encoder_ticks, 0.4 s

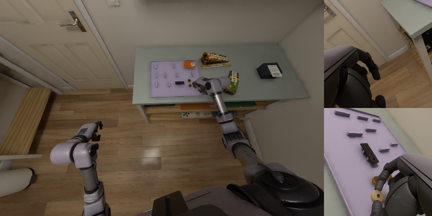R joints 14 25 89 37 -68 -19, 551 -402 61, 0 0 -100, 96 29 0, 7, tips 15 30 108, 22 60 109, 5 44 64, -12 42 57, -28 39 52. L joints -7 17 133 18 -87 5, 410 299 147, 0 0 -100, -99 15 0, 15, tips 15 -25 109, 23 -67 109, 5 -43 74, -11 -40 66, -27 -38 59. Torso joints 557. Base. Head -17 69. Camera 213 -16 784, 35 -11 -93, -29 -96 0
2210,2335,3056,2465,1280,1835,7,15,30,108,22,60,109,5,44,64,-12,42,57,-28,39,52,1967,2243,3564,2248,1055,2099,15,15,-25,109,23,-67,109,5,-43,74,-11,-40,66,-27,-38,59,557,0,0,2048,1853,2831

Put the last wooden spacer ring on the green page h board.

2136,2505,3050,2559,1370,1953,0,16,34,107,22,56,107,5,44,64,-11,41,58,-27,39,52,1968,2242,3564,2246,1054,2098,15,15,-25,109,23,-67,109,5,-43,74,-11,-40,66,-27,-37,59,557,0,0,2048,1855,2831
